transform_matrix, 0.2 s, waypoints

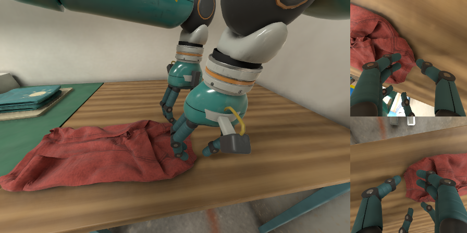R 353 -44 56, 8 13 -99, -5 99 13, 32, tips 0 -25 145, 12 24 146, -12 24 147. L 471 -15 58, -8 10 -99, 48 -87 -13, 31, tips 0 25 146, 12 -23 147, -12 -24 147. Base. Head 0 36. Camera 196 0 255, 81 0 -58, 0 -100 0
right matrix: -0.996 -0.049 0.076 0.353 -0.038 0.990 0.135 -0.044 -0.082 0.131 -0.988 0.056; gripper: 0.032; thumb: 0.000 -0.025 0.145; index: 0.012 0.024 0.146; middle: -0.012 0.024 0.147
left matrix: 0.871 0.484 -0.083 0.471 0.490 -0.866 0.101 -0.015 -0.023 -0.129 -0.991 0.058; gripper: 0.031; thumb: 0.000 0.025 0.146; index: 0.012 -0.023 0.147; middle: -0.012 -0.024 0.147
base: 0.000 0.000 0.000
head: 0.000 0.621

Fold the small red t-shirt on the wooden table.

right matrix: -0.993 -0.085 0.079 0.354 -0.069 0.980 0.189 -0.046 -0.094 0.182 -0.979 0.043; middle: -0.012 0.024 0.146
left matrix: 0.848 0.516 -0.123 0.469 0.529 -0.837 0.140 -0.018 -0.031 -0.184 -0.983 0.045; gripper: 0.032; middle: -0.012 -0.023 0.147
head: 0.001 0.621
